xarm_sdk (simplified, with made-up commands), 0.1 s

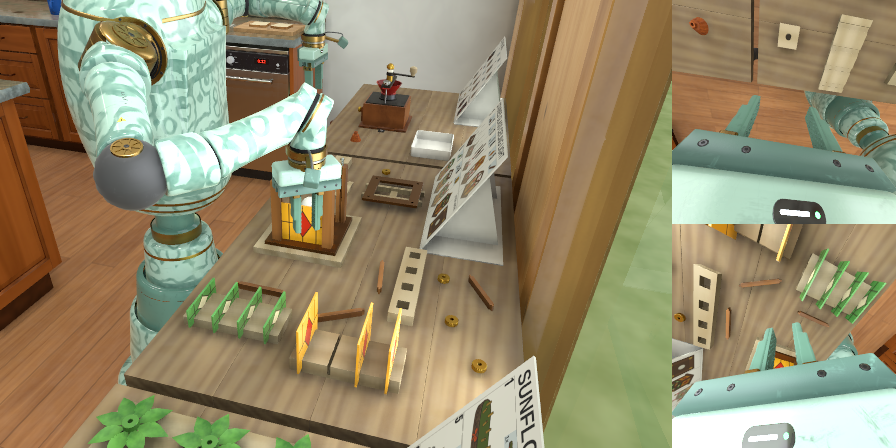R 385 -302 995, -1 1 -100, -89 -45 0, 24. L 305 400 1041, 2 1 -100, -24 -97 -1, 64. Base. Camera 502 -1088 1468, -7 86 -51, 99 10 3
right.set_servo_cartesian([385.3, -302.4, 995.1, 179.9, 0.8, -63.1])
right.set_gripper_position(188)
left.set_servo_cartesian([304.6, 400.3, 1041.4, -179.2, -0.7, -14.1])
left.set_gripper_position(498)
base.move(0.0, 0.0, 0.0)

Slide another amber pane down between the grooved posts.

right.set_servo_cartesian([395.7, -361.5, 968.1, 180.1, 0.3, -77.0])
left.set_servo_cartesian([304.7, 400.6, 1041.3, -179.2, -0.7, -14.1])
base.move(0.0, -0.1, 0.0)
